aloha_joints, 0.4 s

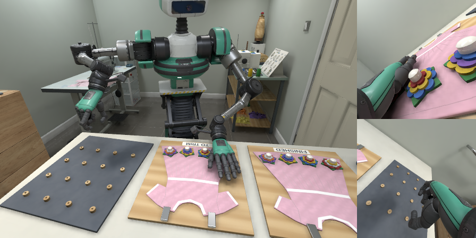R joints 95 91 -93 124 -129 68 -111, 462 -391 943, 2 -1 -100, 89 -45 2, 28, tips 16 17 107, 16 77 107, 6 43 74, -10 40 66, -22 39 59. L joints 44 29 -68 89 -20 -46 80, 601 46 766, 48 -9 -87, -86 12 -49, 30, tips 55 -104 74, 27 -143 97, 4 -154 102, -18 -145 97, -40 -121 87. Torso joints 247. Base. Camera 1083 -152 1264, -89 10 -45, 13 99 -3
[0.766, 0.506, -1.195, 1.545, -0.354, -0.794, 1.400, 0.31, 0.055, -0.104, 0.074, 0.027, -0.143, 0.097, 0.004, -0.154, 0.102, -0.018, -0.145, 0.097, -0.040, -0.121, 0.087, 1.651, 1.583, -1.627, 2.172, -2.245, 1.194, -1.932, 0.29, 0.016, 0.017, 0.107, 0.016, 0.077, 0.107, 0.006, 0.043, 0.074, -0.010, 0.040, 0.066, -0.022, 0.039, 0.059, 0.247, 0.000, 0.000, 0.000]

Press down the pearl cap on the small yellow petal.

[0.744, 0.480, -1.193, 1.485, -0.403, -0.757, 1.435, 0.31, 0.055, -0.104, 0.075, 0.027, -0.143, 0.097, 0.004, -0.154, 0.102, -0.017, -0.145, 0.097, -0.040, -0.121, 0.086, 1.650, 1.575, -1.628, 2.162, -2.243, 1.193, -1.934, 0.29, 0.016, 0.016, 0.106, 0.016, 0.077, 0.107, 0.006, 0.043, 0.075, -0.010, 0.040, 0.066, -0.021, 0.039, 0.059, 0.247, 0.000, 0.000, 0.000]
